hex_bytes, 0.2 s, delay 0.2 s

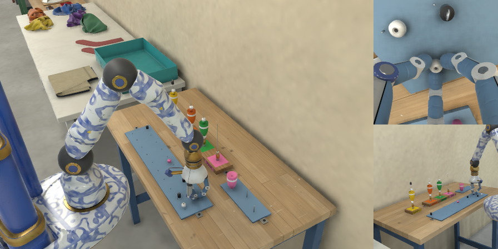R -16 956 931, 0 100 0, 47 0 88, 12, tips 0 -14 147, 12 7 148, -13 7 148. Base. Camera 979, -3 57 82, 100 5 0

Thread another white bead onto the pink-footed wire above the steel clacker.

80280677C800800800FFF80081A7F27EA7F27EC8187F07E8800800800
